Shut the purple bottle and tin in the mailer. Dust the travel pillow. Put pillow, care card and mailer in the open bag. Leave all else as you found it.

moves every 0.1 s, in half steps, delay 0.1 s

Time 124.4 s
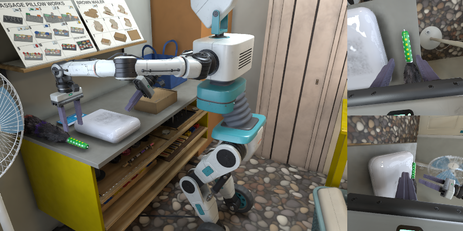C525 R438626544448557437463418456000e518586648 L382633509500600501451501413065e453559487

hold
hold
hold
hold
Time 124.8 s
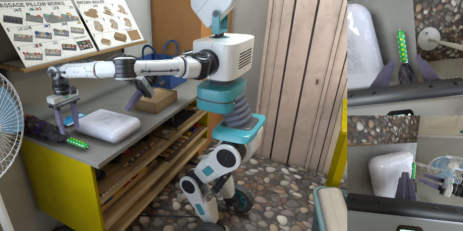C525 R438626544448557437463418456000e518586648 L380634507500600500452500412065e452560488

L500536504e498504505
L500570509500502500500
L500578509
L499568507500502500500
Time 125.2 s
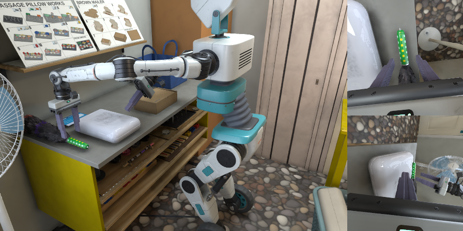C525 R438626544448557437463418456000e518586648 L380642508500600500452500412065e452562489

R500500500 L500552504501502502500
L501536502
L500518500
hold
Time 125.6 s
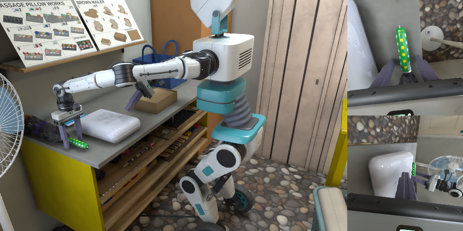C525 R438626544447557437463418456000e518586648 L381654509500600500451500413065e451567491

hold
L500500500500500500460
L502500499500500500460
L500500500500500500460
hold
